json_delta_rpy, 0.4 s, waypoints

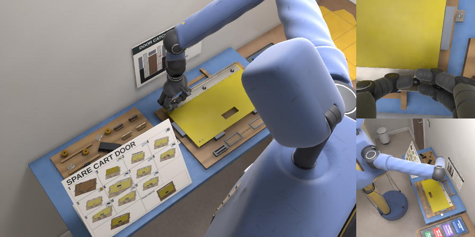R 667 -415 43, 2 -1 -100, 25 97 0, 5, tips 0 -16 159, 15 8 159, -15 15 161. Base. Camera 17 407 1402, 35 -46 -81, -79 -62 1

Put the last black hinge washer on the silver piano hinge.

{"arm": {"position": {"x": -1.4, "y": 0.2, "z": -13.1}, "rotation": {"roll": 0.1, "pitch": -0.4, "yaw": 0.5}, "grip": 0.00, "thumb": {"thumb_x": 0.0, "thumb_y": 2.0, "thumb_z": -0.8}, "index": {"index_x": 0.0, "index_y": 0.5, "index_z": -0.3}, "middle": {"middle_x": 0.0, "middle_y": -3.9, "middle_z": -1.4}}}
